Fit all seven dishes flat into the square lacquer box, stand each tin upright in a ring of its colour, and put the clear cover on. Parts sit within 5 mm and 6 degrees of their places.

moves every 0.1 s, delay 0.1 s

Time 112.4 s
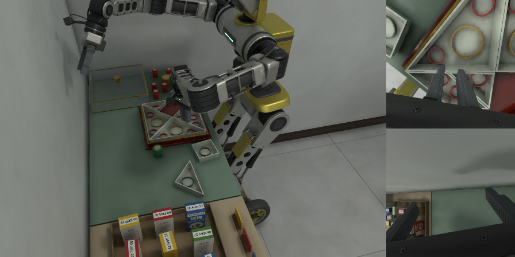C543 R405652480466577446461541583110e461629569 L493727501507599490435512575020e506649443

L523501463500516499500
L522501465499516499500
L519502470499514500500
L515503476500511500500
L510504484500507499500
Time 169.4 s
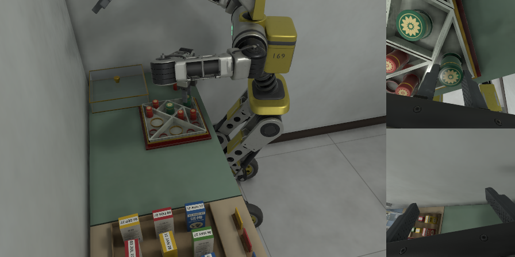C543 R419615518444550434453547575110e488619607 L492728540500600500534500594036e475648474

L500506501
L502504500
L503502500
hold
L501501500499500500513
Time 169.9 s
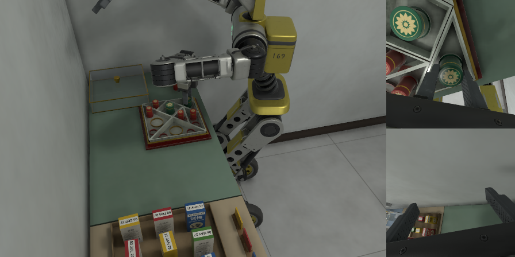C543 R419615518444550434453547575110e488619607 L492730540500600500534500594036e475649475

L501501500
hold
hold
L500499500
L500494500
L499488501
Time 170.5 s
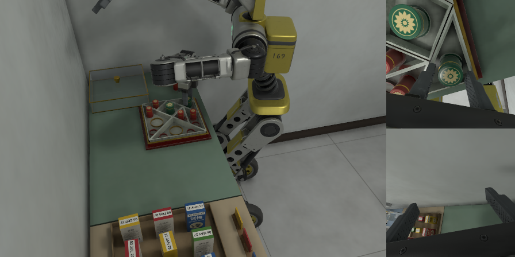C543 R418615518444550434453547575110e488619607 L493730540500600499534501594049e475650476

L498484504
L496483510500500500494
L491488521
L486495533
L484502540e496502535
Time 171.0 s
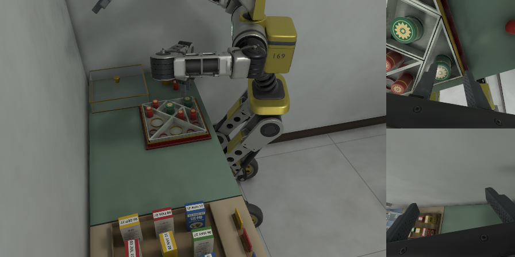C543 R419615518444550434453547575110e488619607 L489722547500600499534501594043e475646479

L483505542
L482506542
L483506541501499500500
L485505536
L488505529
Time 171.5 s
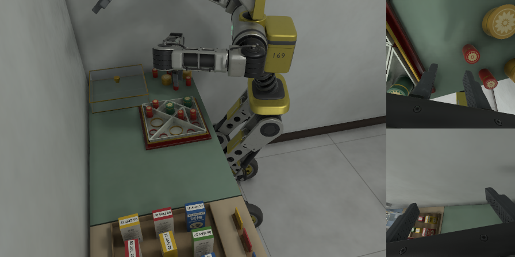C543 R418615519444550434453547575110e488619607 L480725570501600499533500594043e474650499

L492503520
L495502512
L497501505
hold
hold
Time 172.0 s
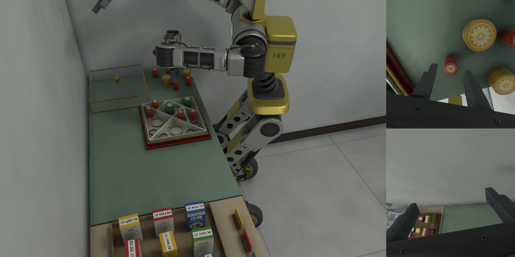C543 R419615518444550434453547575110e488619607 L477726578500600500533500594043e476653508

L500507500
L500514500500501500500
L500516500e501505503
L501514500
L500509500
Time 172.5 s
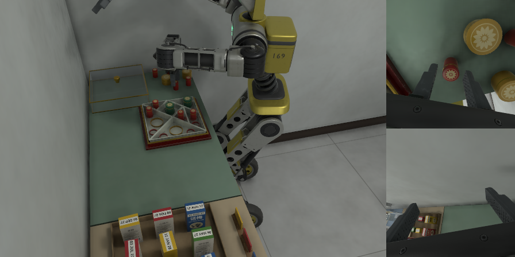C543 R418615519444550434453547575110e488619606 L477733578500600500534500594043e477655509

L500505500
hold
hold
L500500500500500500460
L500500500500500500460
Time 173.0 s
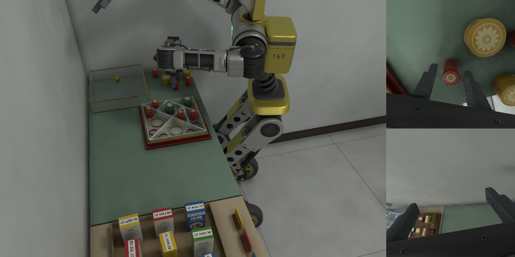C543 R419615519444550434453547575110e488619606 L477734578500600500534500594041e477656510

L500500500500500500474
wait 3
L500493500
L500484498
L498473493
L496465485
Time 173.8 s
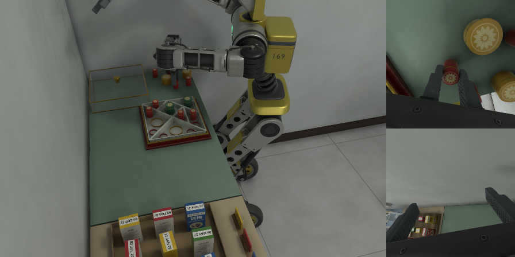C543 R418615519444550434453547575110e488619606 L477730578500600500534500594025e476654509

L493466472
L491474461e496479460
L489484454500500500500
L488492451
L488497450
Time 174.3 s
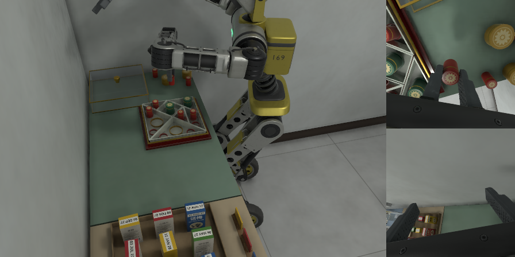C543 R418615519444550434453547575110e489620606 L473715561499600500534500594025e474644490

L488500449
L488501449e510497456
L487501450e513496458
L488501450e517498457
L488501450e520500458
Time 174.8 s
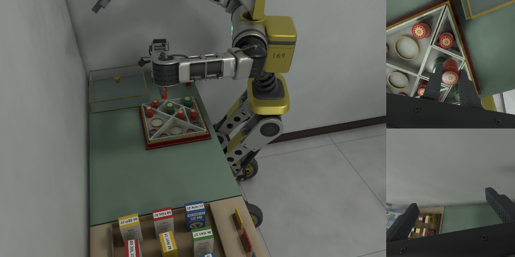C543 R419614518444550434453546575110e488619607 L466715533500600500534500594025e479642464

L487500450e522498461
L488502450
L489506451
L489512455
L492519468
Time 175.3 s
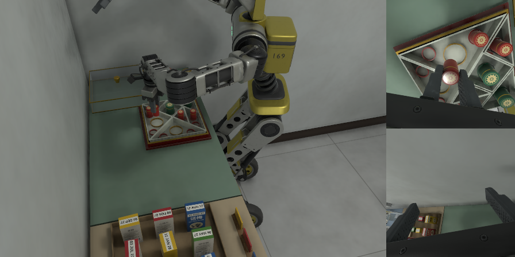C543 R419615518444550434453547575110e488619607 L459716505500600500534500594025e491643443

L495523481
L497520491
L499513497
L500506501
L500502501
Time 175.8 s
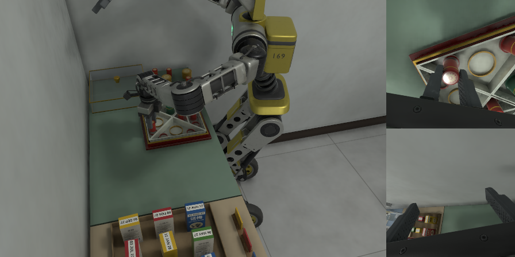C543 R418615518444550434453547575110e488619607 L457726495500600500534500594025e494648438

hold
hold
L501503500
L501506500
L501507500
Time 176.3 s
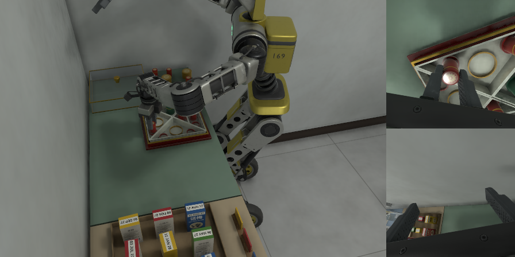C543 R419615519444550434453547575110e488619607 L457728495500600500534500594025e494648438

L500507500
L500505500
L500502500500500500512
hold
hold
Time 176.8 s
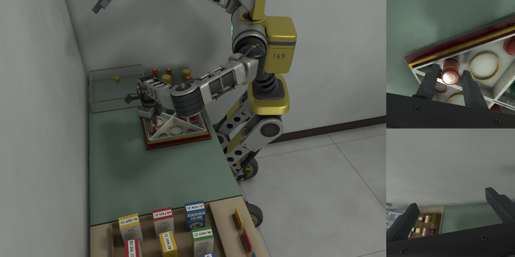C543 R419615518444550434453547575110e488619607 L457730495500600500534500594037e494650439

hold
L500499500
L501493501e499495500
L502485504e499490502
L505478515
L510475527500500500506
L515480538
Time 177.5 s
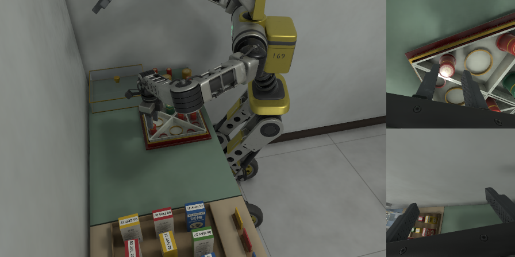C543 R418615518444550434453547575110e488619607 L458724498500600500534500594037e493646439

L518489545
L519495549
L519499550e477498537
L519500550e478498542
L519500550e481500543
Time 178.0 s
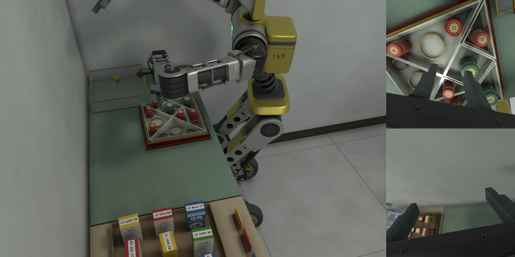C543 R418615519444550434453547575110e488619606 L468718523500600500534500594043e483644455

L519500550e483502545
Re499500501 L519500549e487503547
L519500549e490504547
Re500503499 L519501549e494505549
L518500550e498502552
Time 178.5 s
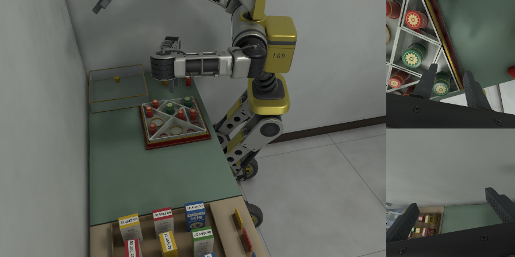C543 R419615518444550434453547575110e488619607 L479718550500600499534501594043e474645481

L519501550
L519501549
L519506547
L516512541
L512516532
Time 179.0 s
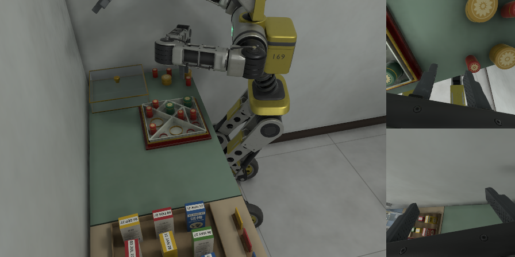C543 R419615519444550434453547575110e488620606 L489720577500600499534501594043e476648509

L506515518
L502512507
L501507502
hold
hold
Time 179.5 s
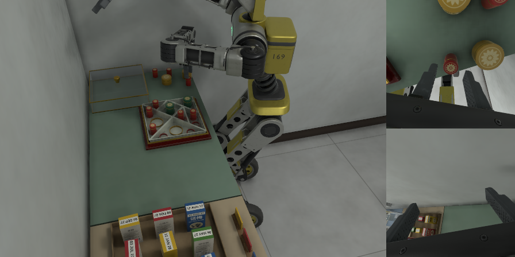C543 R418615518444550434453547575110e488620606 L493726587500600500534500594043e479654518

hold
L499507499
L498514499
L499516500e502507503
L500514500e502504504
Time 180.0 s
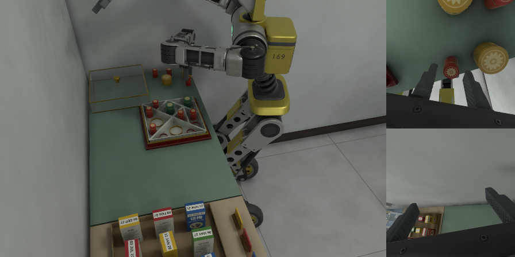C543 R418615518444550434453547575110e488620606 L492730587500600500534500594043e479655518

L500510500
L500505500
L500502500
hold
hold
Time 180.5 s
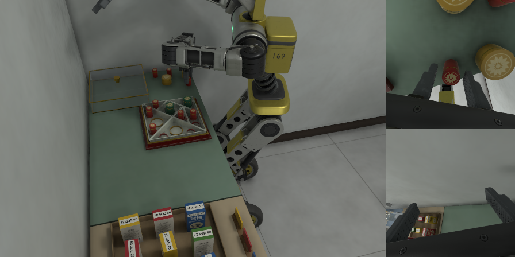C543 R418615519444550434453547575110e488620606 L493734587500600500534500594043e480657519

L500500500500500500460
L500499500500500500460
L500499500500500500465
hold
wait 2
L500493499
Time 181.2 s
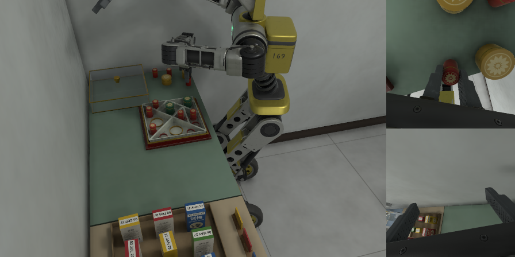C543 R418615518444550434453547575110e488620606 L493734587500600500534500594026e480657519

L499484498
L498472492
L496464484
L493467471
L490475459
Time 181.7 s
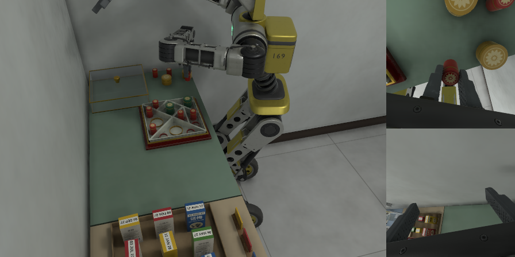C543 R419615519444550434453547575110e488620606 L492722583500600500534500594026e478651514

L488485452e492484453
L488493449
L488498448499500499500
L487500448
L487501448
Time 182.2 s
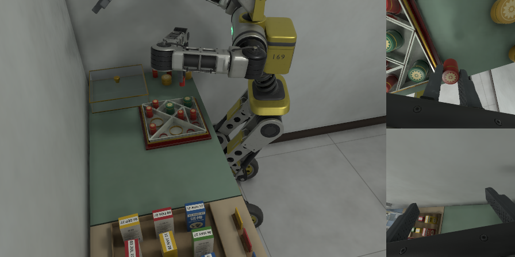C543 R418615519444550434453547575110e488620606 L485715557500600500534500594025e474644487

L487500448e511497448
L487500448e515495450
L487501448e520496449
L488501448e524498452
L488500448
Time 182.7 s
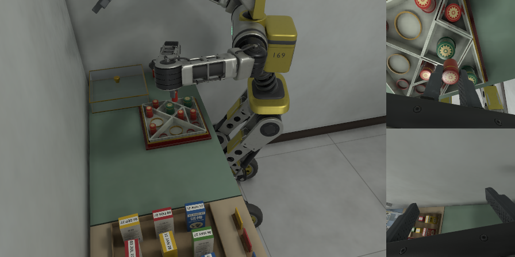C543 R419615519444550434453547575110e488620606 L477715525500600500534500594025e484642453

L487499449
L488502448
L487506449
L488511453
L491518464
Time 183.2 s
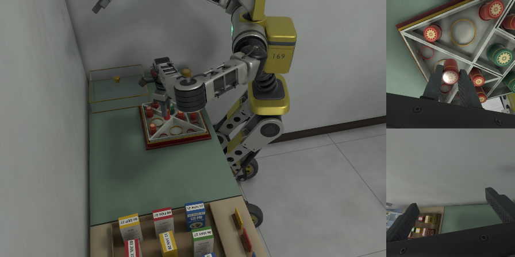C543 R419615518444550434453547575110e488620606 L471716500500600500534500594025e498644435

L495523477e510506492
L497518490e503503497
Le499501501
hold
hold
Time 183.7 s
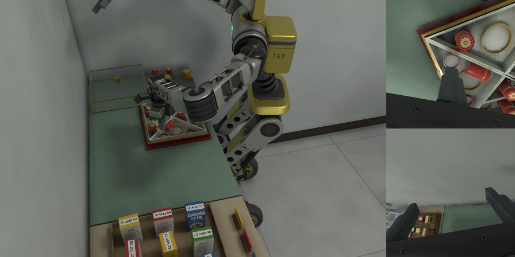C543 R418615519444550434453547575110e488620606 L468725488500600500534500594000e504647430

R500500500 L502500503500502500540
L504501508500504500540
L507501515500508500537
L509501520500511500500
L509501521500511500500
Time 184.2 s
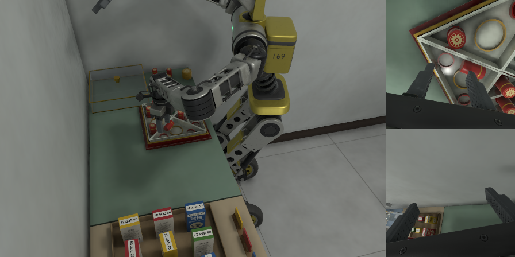C543 R418615519444550434453547575110e488620606 L470725493500600500542500591056e500647433

L508501519500510500500
L506501513501507500500
L504501507501504500500
L502500504
hold
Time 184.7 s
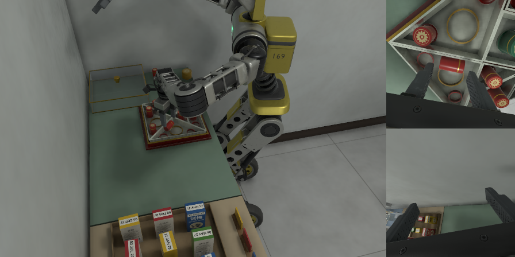C543 R418615519444550434453547575110e488620606 L473725500500600500554500584056e497648436

hold
hold
L500509499
L500517499500501500500
L500518499
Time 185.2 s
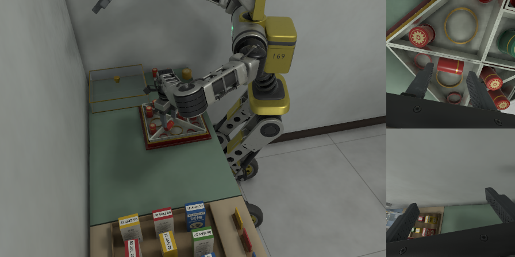C543 R418615519444550434453547575110e488620606 L474728501500600500554500584056e496648436

L500515499
L499510500
L500505500
hold
hold
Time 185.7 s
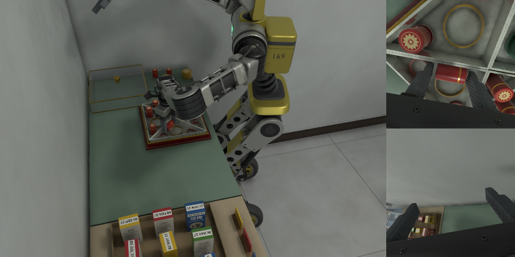C543 R418615519444550434453547575110e488620606 L474734501500600500555500583056e495651437

L500500500500500500460
L500500500500500500460
L500500500500500500460
L500500500500500500490
L500500500500500500490
L500500500500500500490
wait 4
L500492500
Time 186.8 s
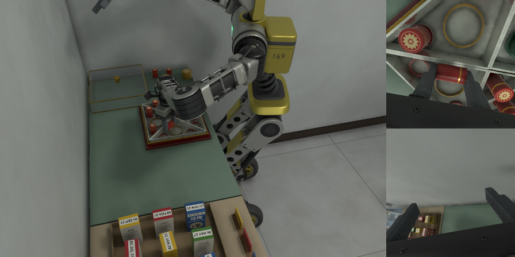C543 R418615519444550434453547575110e488620606 L474734500500600500555500584043e496651437

L500484500500499500500e501490498
L500480498500497500500
L501481496499493500500
L501487494500488500500
L502494491500484500500
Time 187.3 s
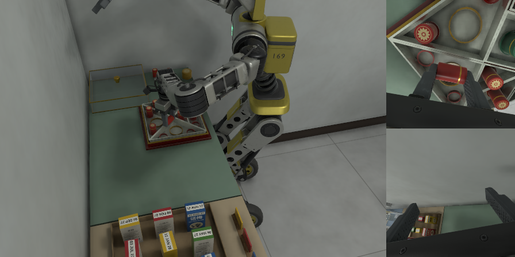C543 R418615519444550434453547575110e488620606 L474725499500600500548500588043e497647436

L502499489500482500500
L502500489500481500500
L502501489500481500500
L502501489500482500500
L502501490500482500500
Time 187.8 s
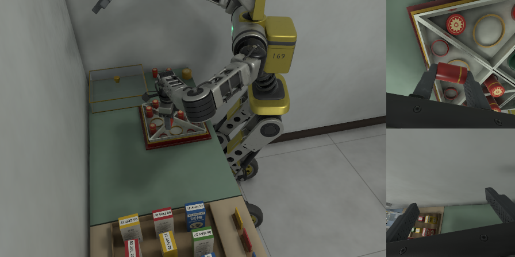C543 R418615519444550434453547575110e488620606 L475725493500600500512500599043e504648430

L502500490499481500500
L502500489499481500500
L502501489500481500500
L502501489500481500500e510499493
L502501490500481500500e510499493
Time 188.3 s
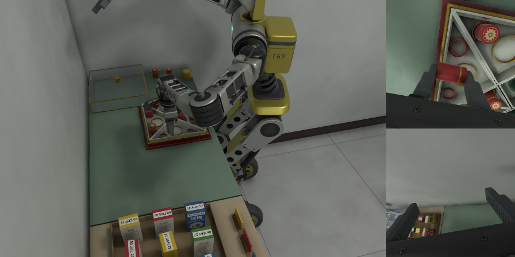C543 R418615519444550434453547575110e488620606 L476725487500600500479500598043e508649427

L502501490500481500500e510500493
L502501489500482500500e510501493
L502500489500482500500e511501494
L503500489500481500500e510501494
L502500490500481500500e510500495
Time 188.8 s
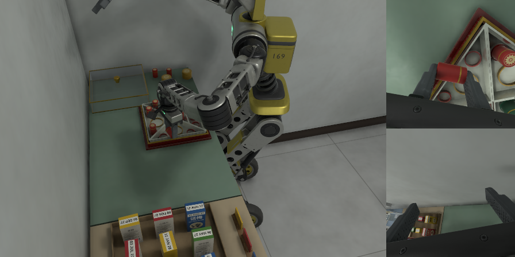C543 R418615519444550434453547575110e488620606 L477725481500600500445500584043e514649424

L502501490500481500500e510500495
L502501489500481500500
L502501489500482500500
L502500489500482500500
L502500489499481500500
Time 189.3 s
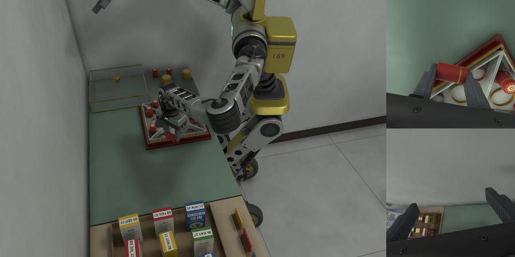C543 R418615519444550434453547575110e488620606 L478726476500600500419500559043e520649421

L502501489500481500500
L502501489500481500500
L502503490500481500500
L502506490500482500500
L502513490500484500500
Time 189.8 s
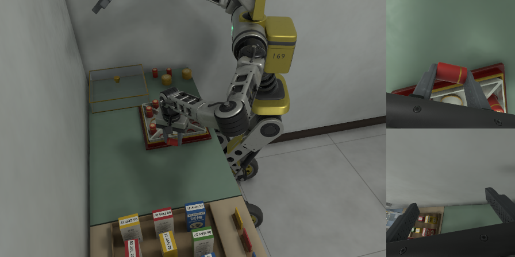C543 R418615519444550434453547575110e488620606 L479727470500600500403500525043e525650419

L502518492500487500500
L501518496500492500500
L501514499
L500508499
hold
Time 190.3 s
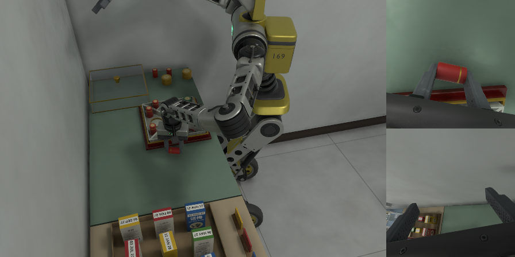C543 R418615519444550434453547575110e488620606 L480735467500600500400500509043e526652419

L500500500500500500500
hold
L501500500
L501504501500499500500
L501508501
L500509501
L500507500
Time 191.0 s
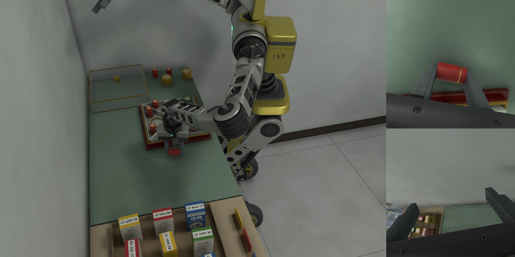C543 R418615519444550434453547575110e488620606 L480737467500600500400500508043e525652419

L500504500
L500502500500500500513
hold
hold
hold
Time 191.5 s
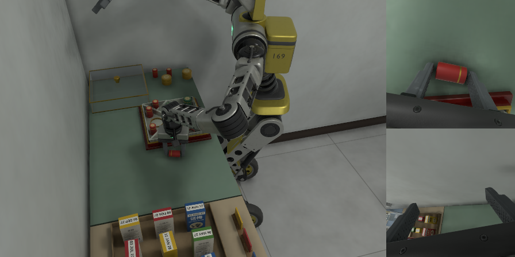C543 R418615519444550434453547575110e488620606 L480739467500600500400500508056e524653419

L500499500
L500492500
L500485500501502500500
L499482501503507500500
L498482502506513499487
L498487502507516498500
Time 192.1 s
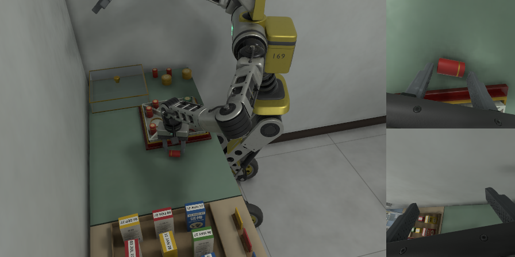C543 R418615519444550434453547575110e488620606 L480734467500600502401500513056e527652419

L498494502507516498500
L498498502507517498500
L499499501507517497500
L499500501507517496500
L499500502507517496500
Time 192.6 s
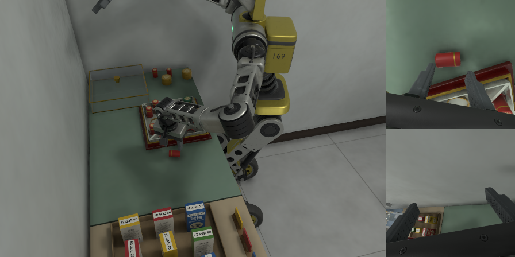C543 R418615519444550434453547575110e488620606 L479730468507599514410500543043e528651418

L500500502506517496500e490498502
L500500501506517496500
L499499500506517495500
L500499500505517495500
L500499500505517495500
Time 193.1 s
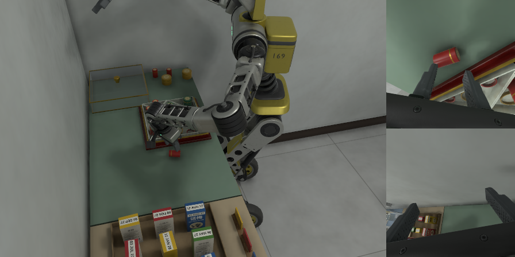C543 R418615519444550434453547575110e488620607 L479730469522595522429500570043e523651420

L500500500505517494500
L500500500504517493500
L500499500503517493500e480498509
L500499499503517493500
L500499498503517493500
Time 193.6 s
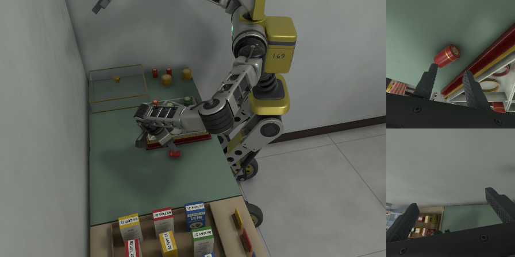C543 R418615519444550434453547575110e488620606 L479729469540590519455500589043e514651424

L500499498502517493500
L500499499502517493500
L500499498502517493500
L499499498501516493500
L499499498500514493500
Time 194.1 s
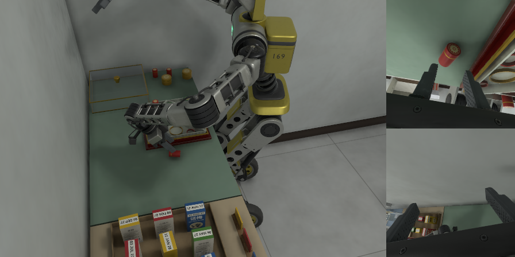C543 R418615519444550434453547575110e488620606 L479729468556582508487500599043e504653430

L500499498499513494500
L500500498500509496500
L500501499500505498500
hold
L500501500
